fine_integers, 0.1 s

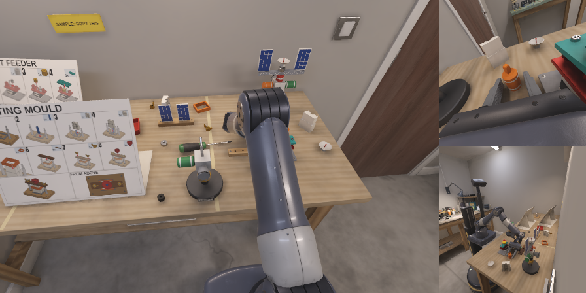R 623 -164 917, 4 -94 -34, -100 -3 -1, 45. Base. Head -5 47. Camera 21 147 1510, 68 -6 -73, -9 -100 0
62280,-16419,91651,14826,-14497,10576,4543,0,0,0,-867,8201

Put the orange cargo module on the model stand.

62319,-16420,91681,14832,-14494,10580,543,5,-7,-2,-856,8199
